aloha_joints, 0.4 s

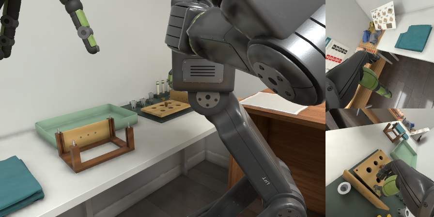R joints 71 111 -102 89 137 -70 -114, 186 -542 880, 0 0 -100, 30 95 0, 23, tips 15 28 125, 21 66 126, 4 66 125, -12 66 121, -28 69 109. L joints 103 121 -53 128 99 -100 26, 201 479 1175, -1 0 -100, -94 -34 1, 96, tips 15 12 123, 21 -106 124, 4 -106 125, -13 -107 122, -28 -104 102. Torso joints 435. Base. Camera -26 768 1192, 22 -92 -31, -97 -22 -3
[1.805, 2.116, -0.921, 2.232, 1.721, -1.739, 0.454, 1.00, 0.015, 0.012, 0.123, 0.021, -0.106, 0.124, 0.004, -0.106, 0.125, -0.013, -0.107, 0.122, -0.028, -0.104, 0.102, 1.234, 1.938, -1.788, 1.562, 2.399, -1.229, -1.992, 0.24, 0.015, 0.028, 0.125, 0.021, 0.066, 0.126, 0.004, 0.066, 0.125, -0.012, 0.066, 0.121, -0.028, 0.069, 0.109, 0.435, 0.000, 0.000, 0.000]

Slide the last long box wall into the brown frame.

[1.804, 2.115, -0.922, 2.232, 1.719, -1.738, 0.454, 1.00, 0.015, 0.012, 0.123, 0.021, -0.106, 0.124, 0.004, -0.106, 0.125, -0.013, -0.107, 0.122, -0.028, -0.104, 0.102, 1.242, 1.934, -1.835, 1.454, 2.449, -1.247, -2.040, 0.25, 0.015, 0.027, 0.125, 0.021, 0.066, 0.126, 0.004, 0.066, 0.125, -0.012, 0.066, 0.121, -0.028, 0.069, 0.109, 0.435, 0.000, 0.000, 0.000]
